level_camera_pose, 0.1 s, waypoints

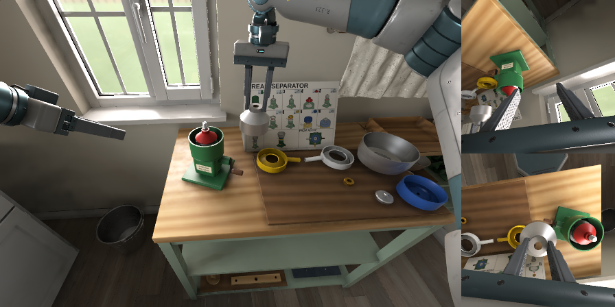R 76 268 515, 0 100 -1, -97 0 22, 39. L -313 273 395, 29 71 64, -91 0 41, 80. Base. Camera 579, 0 67 75, 100 0 0
R519567379500600499403500522039 L422568349529571564409500541080 B500500500

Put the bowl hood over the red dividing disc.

R490560383500600500403500523029
